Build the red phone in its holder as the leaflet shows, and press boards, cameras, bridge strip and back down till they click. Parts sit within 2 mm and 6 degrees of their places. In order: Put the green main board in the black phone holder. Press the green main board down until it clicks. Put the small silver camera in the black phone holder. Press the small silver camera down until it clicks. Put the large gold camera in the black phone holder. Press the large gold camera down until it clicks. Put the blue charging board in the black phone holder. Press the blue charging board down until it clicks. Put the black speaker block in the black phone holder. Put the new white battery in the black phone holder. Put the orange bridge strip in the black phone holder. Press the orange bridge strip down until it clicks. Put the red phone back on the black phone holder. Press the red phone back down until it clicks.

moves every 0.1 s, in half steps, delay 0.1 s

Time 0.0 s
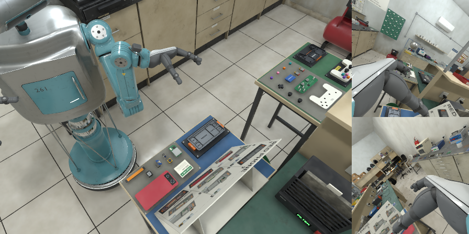C554 R387626341597523490485519403096t515488623i521606624m504606625e299655338 L508641400578532447444500417096t515512623i521394624m504394625e448698411

hold
B503504501
B510515502
B518529503
B524538505
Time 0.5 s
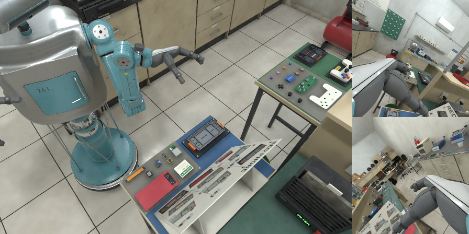C554 R392626340597522490486519403096t515488623i521606624m504606625e302655338 L512640399578532447444500417096t515512623i521394624m504394625e452698411

B525540505
B522535504
B515524503
B506510502
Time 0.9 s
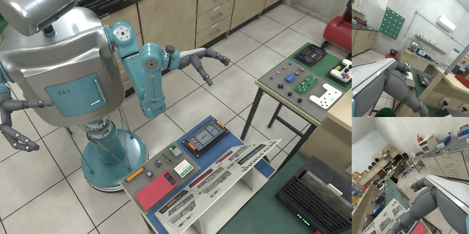C554 R414626337597523492487519403096t515488623i521606624m504606625e323655334 L534641398579533448445500416096t515512623i521394624m504394625e471698409

hold
hold
hold
hold
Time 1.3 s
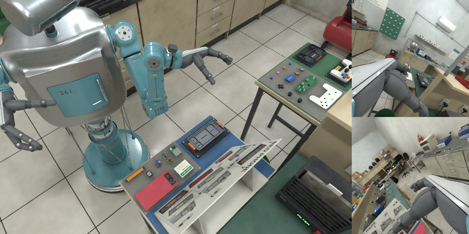C554 R414626338597523492487519403096t515488623i521606624m504606625e326655333 L534641399579532448445500416096t515512623i521394624m504394625e475698409

hold
hold
hold
Li499500500m500507500
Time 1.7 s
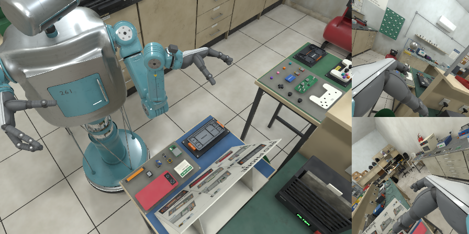C554 R415626338597523492487519403096t515488623i521606624m504606625e326655333 L534641399579532448445500416096t515512623i521394624m504394625e474698409

Li497500500m500533494
Li495500500m501555473
Li495500500m502551457
Lm502528461
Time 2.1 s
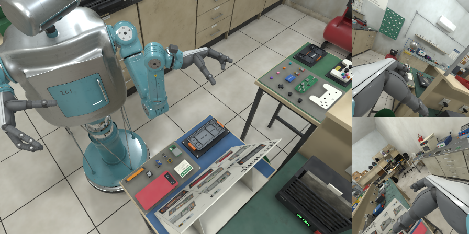C554 R415626338597523492487519403096t515488623i521606624m504606625e326655333 L535641399579532448445500416080t515512623i517395624m505440609e474698409

hold
Lm500503491
Lm500501494
hold
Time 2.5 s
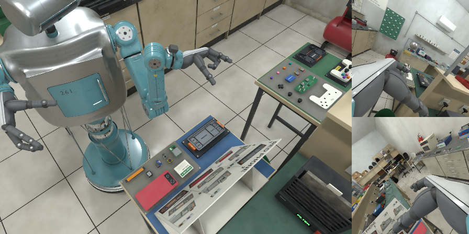C554 R415626338597523492487519403096t515488623i521606624m504606625e326655333 L535641399579532448445500416072t515512623i515395624m506457578e474698409

L502500501
L505496503500498497500
L507490507499494492500
L512484511499492487500e503506510
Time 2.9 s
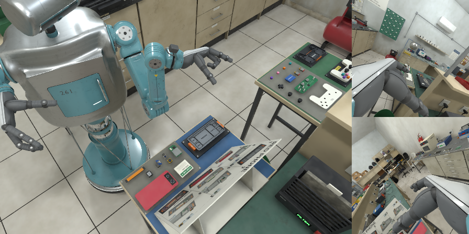C554 R415626338597523492487519403096t515488623i521606624m504606625e326655333 L535640399580531449446501416072t515512623i515395624m506457574e475698409

L518476515501490481500e503508510
L521468519500488476500e505510513
L522462521499486470500e509510519
L519456521500486466500e511512522
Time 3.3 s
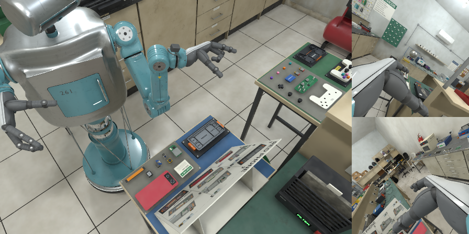C554 R415626338597523492487519403096t515488623i521606624m504606625e326655333 L539634403588518456454508412072t515512623i515395624m506457574e476699411

L517450521500488461500e512514525
L515444518504488456500e512514528
L510440514506490453500e514514532
L503438507510494448500e514516536
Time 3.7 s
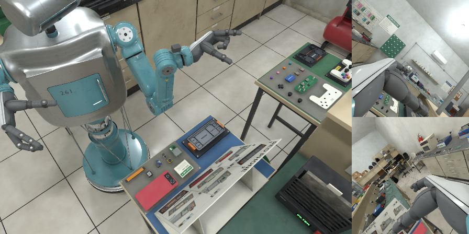C554 R415626338597523492487519403096t515488623i521606624m504606625e326655333 L543622407593492464467522408072t515512623i515395624m506457574e478702416

L495436497512498445500e514516539
L487438484516504443500e516514540
L480446469521510442500e516514543
L473456454529514442500e517514546
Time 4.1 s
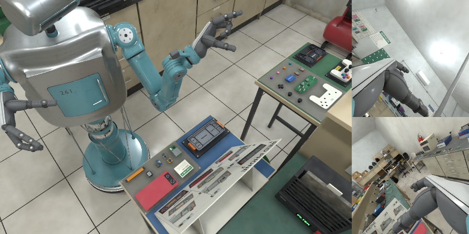C554 R415626338597523492487519403096t515488623i521606624m504606625e326655333 L541607405583459461479542412072t515512623i515395624m506457574e482705424

L468468441534520445500e517512546
L465486431540526450500e517510549
L465506421547532455500e516508550
L466528413552536461500e516506550
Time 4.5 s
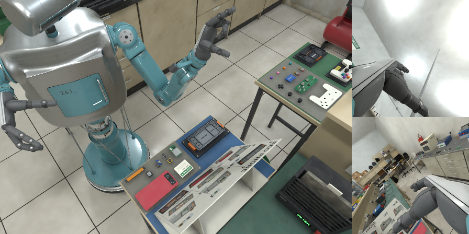C554 R415626338597523492487519403096t515488623i521606624m504606625e326655333 L533601391555445437488570429072t515512623i515395624m506457574e485707433

L469552412557538467500e516502550
L472574414563538476500e516500550
L479596422568538487500e516498550
L484612435569536492500e517496549
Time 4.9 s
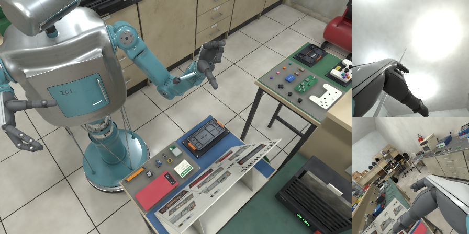C554 R415626338597523492487519403096t515488623i521606624m504606625e326655333 L526615371523472407491595469072t515512623i515395624m506457574e489708444

L491628450572534499500e517494549
L496636468574530506500e517492546
L500640486574526513500e515490545
L505638503573520517500e514488542
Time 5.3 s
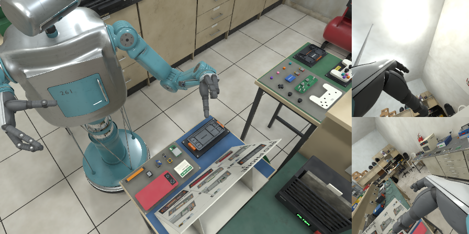C554 R415626338597523492487519403096t515488623i521606624m504606625e326655333 L523645362500523403489597523072t515512623i515395624m506457574e492707454

L508634520571516521500e514486539
L509628536569510524500e514486536
L508616547566506524500e513486534
L508604555562504524500e512486528
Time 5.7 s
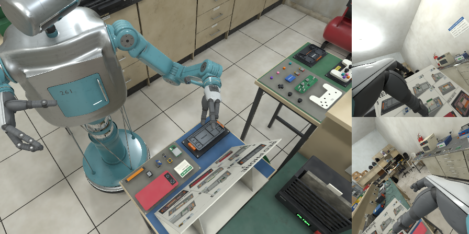C554 R415626338597523492487519403096t515488623i521606624m504606625e326655333 L524675368483566427479570568072t515512623i515395624m506457574e494705462

L509590557556500522500e512486525
L507578559552498520500e510486524
L505564559546496518500e509488521
L504552557540494516500e507490517
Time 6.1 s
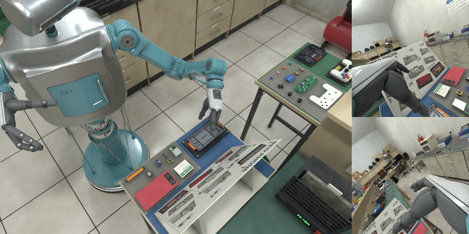C554 R415626338597523492487519403096t515488623i521606624m504606625e326655333 L525694382471586458471534589072t515512623i515395624m506457574e496702468

L504540549534494514500e508490513
L504530539528496512500e508490510
L503522531521496508500e506492509
L501514520514498505500e504494505
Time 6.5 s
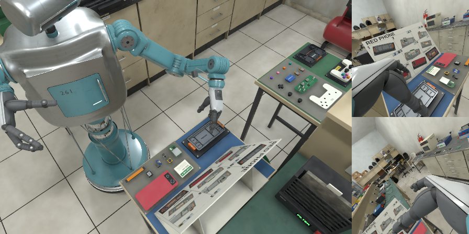C554 R415626338597523492487519403096t515488623i521606624m504606625e326655333 L526702393463590477465509593072t515512623i515395624m506457574e497701471

L499506512508500503500e502498501
L499502504e502498501
hold
hold
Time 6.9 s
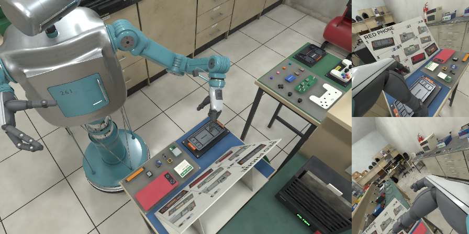C554 R415626338597523492487519403096t515488623i521606624m504606625e326655333 L526704395462591482464503593072t515512623i515395624m506457574e498700472

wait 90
L487508491499510492500t500495502i500511502
L475516480495522482500t500489501i500516500
L470518477494528477500t500489501i500516496
L472516480494528477500t500489500i500512490
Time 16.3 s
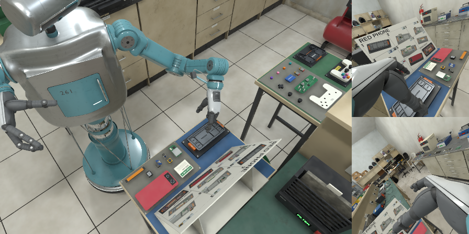C554 R415626338597523492487519403096t515488623i521606624m504606625e326655333 L523705393466593483472507596062t515507624i515405625m506457574e497701472

L474516482496528478500t500491495i501511484
L474516482495528479500t500489488i501510487
L474514482493528478500t500488483i501509492
L475514483494530477500t500490486i500503498
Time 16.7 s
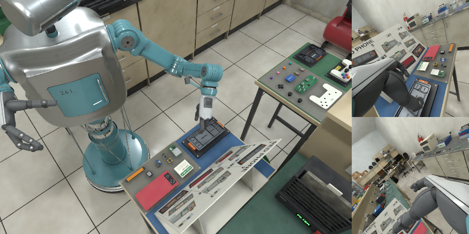C554 R415626338597523492487519403096t515488623i521606624m504606625e326655333 L518709389479597486494513599038t516492620i516422609m506457574e496702471

L475514483494530477500t500493495i500501500
L477514484493528478500t500493500i501508498m500500498
L477514484493528478500t500498499i500502500m500499500
L476514486496528478500
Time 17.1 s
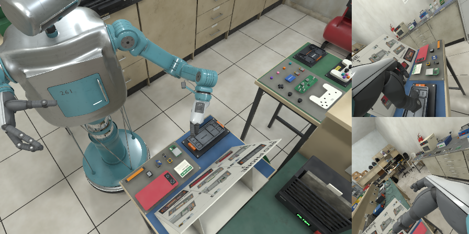C554 R415626338597523492487519403096t515488623i521606624m504606625e326655333 L513712385493598484518517597025t516481608i517427607m506457574e495702471

L477514484496528478500t501501498m500500501
L477514484494528477500t501498499
L478516487493528478500
L476518486493528478500e493506495
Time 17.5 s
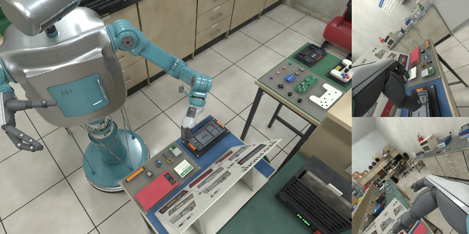C554 R415626338597523492487519403096t515488623i521606624m504606625e326655333 L509715382506598481541515590023t516480606i517428607m506457574e495702471

L476520486494528477500e495506494
L477520484494528477500e496504495
L476522486496530478500
L474524484495528479500
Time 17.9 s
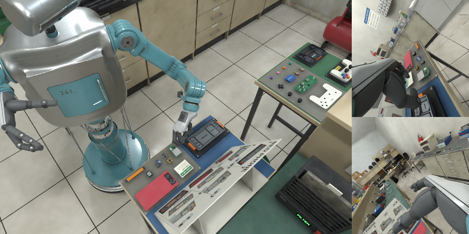C554 R415626338597523492487519403096t515488623i521606624m504606625e326655333 L504719378518595474561510579021t517478606i517428607m506457574e494703470

L475526483495524482500
L477524484496518485500
L485516490499510492500
L495506497500504497500
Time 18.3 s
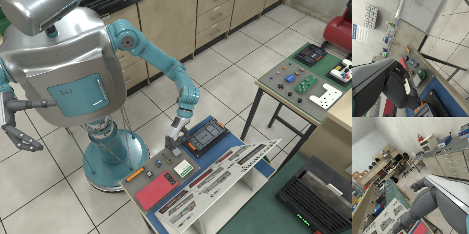C554 R415626338597523492487519403096t515488623i521606624m504606625e326655333 L499724375525591467575503566021t517478606i517428607m506457574e494704469

hold
hold
L493516493
L486532485
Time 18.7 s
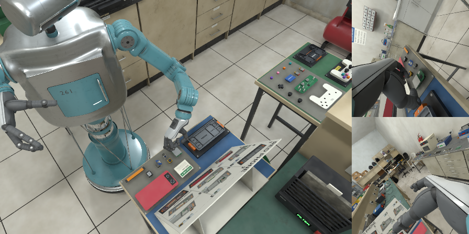C554 R415626338597523492487519403096t515488623i521606624m504606625e326655333 L499725374526591466576502565021t517478606i517428607m506457574e494704469

L489530488
L495518494
L498512499
L500508500
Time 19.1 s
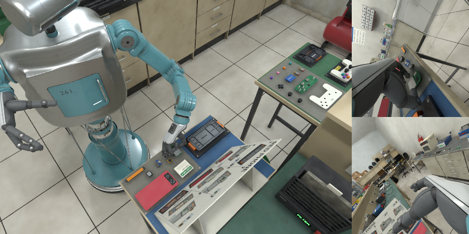C554 R415626338597523492487519403096t515488623i521606624m504606625e326655333 L497731372526591467576502565021t517478606i517428607m506457574e491706468

hold
hold
hold
Lt500495500i500505500
hold
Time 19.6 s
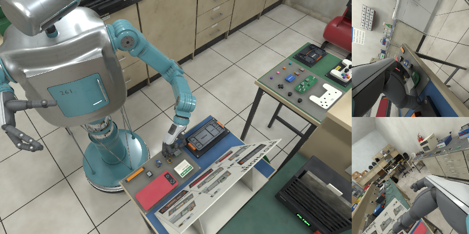C554 R415626338597523492487519403096t515488623i521606624m504606625e326655333 L496732372526591467576502565021t517478606i517428607m506457574e491706468

hold
Li501505500
Lt500503500i500501500
Lt500501499i500502499m500500499
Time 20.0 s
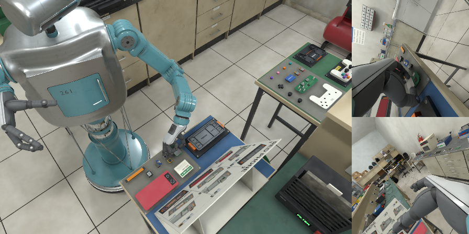C554 R415626338597523492487519403096t515488623i521606624m504606625e326655333 L496731372526591467576502565015t517475606i517433608m506457574e491706468

Lt500497499i500503498m500500497
Lt501494499i501506498
L500494500m500500497
L502482501m500500497
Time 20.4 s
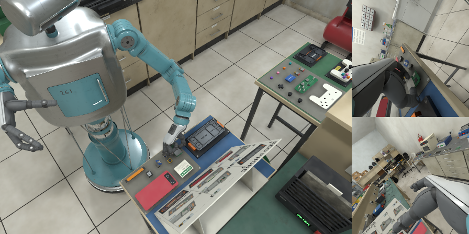C554 R415626338597523492487519403096t515488623i521606624m504606625e326655333 L497731372526591467576502565015t517475607i517434607m506457572e491706468

L513470506t500494498i501507498m500500497
L530468516m500500497e515486506
L551474528e517482517
L569486541m500500497e518478527
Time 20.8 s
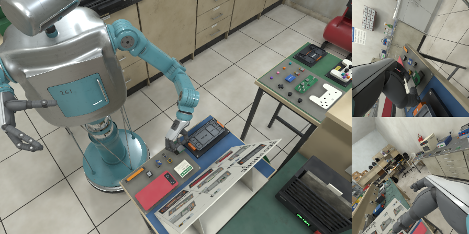C554 R415626338597523492487519403096t515488623i521606624m504606625e326655333 L501726374526591466576502565015t517475607i517434608m506457568e493704468

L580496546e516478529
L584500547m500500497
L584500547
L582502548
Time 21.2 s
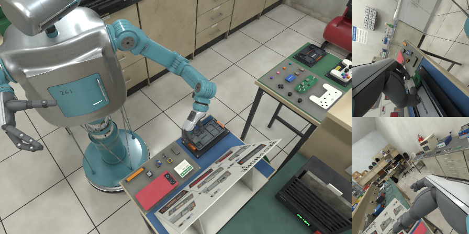C554 R415626338597523492487519403096t515488623i521606624m504606625e326655333 L518725384526591466576503565015t517474607i517434608m506457565e497700474

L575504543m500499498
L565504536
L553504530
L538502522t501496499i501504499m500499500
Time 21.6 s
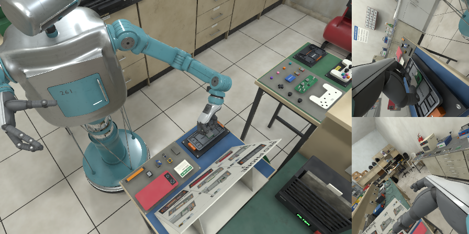C554 R415626338597523492487519403096t515488623i521606624m504606625e326655333 L533725393525591466576503565008t517470605i518440606m506456563e500695477

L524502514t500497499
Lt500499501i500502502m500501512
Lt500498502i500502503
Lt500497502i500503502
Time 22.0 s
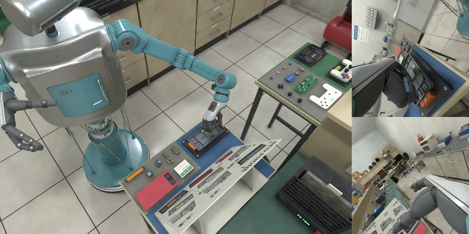C554 R415626338597523492487519403096t515488623i521606624m504606625e326655333 L538726395526591466576502565003t518467605i519442607m506457569e502694477

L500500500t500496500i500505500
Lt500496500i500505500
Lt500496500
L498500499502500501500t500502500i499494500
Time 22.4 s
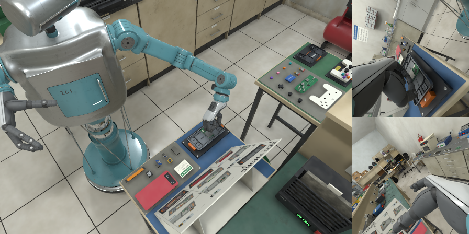C554 R415626338597523492487519403096t515488623i521606624m504606625e326655333 L538726395526591467576502565000t518463606i519447608m506457574e502694477

L493496495507502507500t500509501i499487499
L487492491515506513500t499514501i498483499
L484492488518506515500t499513500i498486500
L484496488518506515500t499509500
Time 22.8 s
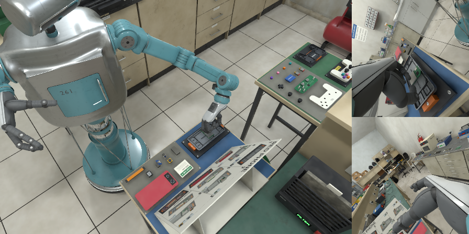C554 R415626338597523492487519403096t515488623i521606624m504606625e326655333 L535725394519594473578502563013t517473607i517433608m506456574e504692475

L490498493t500504499
L497498498505500503500
hold
L500500500500500500500
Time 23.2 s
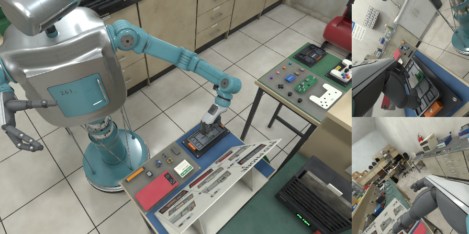C554 R415626338597523492487519403096t515488623i521606624m504606625e326655333 L533724393513597480579502562022t517478606i517428608m506456574e507690470

L498502499498500499500
L494506498491500491500
L491508496483500486500
L487510494480498483500
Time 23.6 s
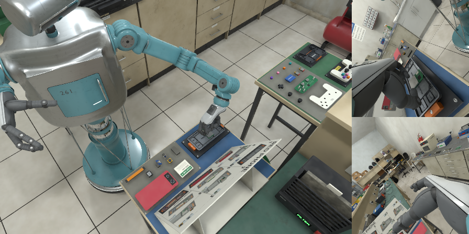C554 R415626338597523492487519403096t515488623i521606624m504606625e326655333 L533725393517595476579502562022t517478606i517428608m506456574e506690472

L489510495482498485500
L492512497489498492500
L497512498495500497500
L498512499
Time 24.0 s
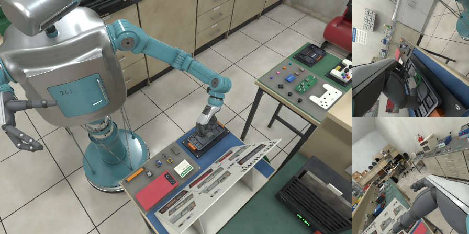C554 R415626338597523492487519403096t515488623i521606624m504606625e326655333 L531727392525590466578502563022t517478606i517428608m506456574e501695477

L500510500
hold
hold
hold
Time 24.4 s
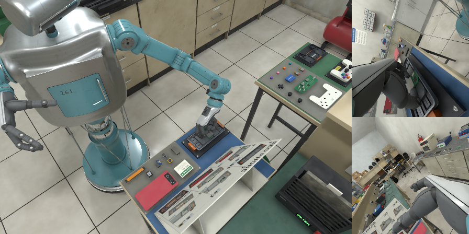C554 R415626338597523492487519403096t515488623i521606624m504606625e326655333 L531729392526590465578502562022t517478606i517428608m506456574e500696477

Lt500495500i501505500
hold
Li501505500
Lt500499500
Lt500501500i500502499m500500499
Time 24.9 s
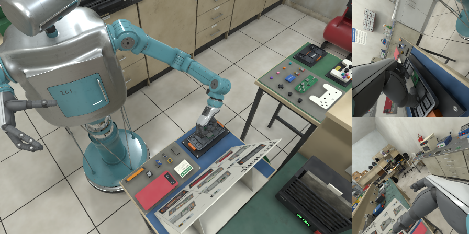C554 R415626338597523492487519403096t515488623i521606624m504606625e326655333 L531729392526590465578502562016t517475607i517432608m506456574e500696477

Lt500498499i500504498m500500497
Lt500496498i500505497
Li501504498m500500497
L500494500t501494498i501506498m500500497
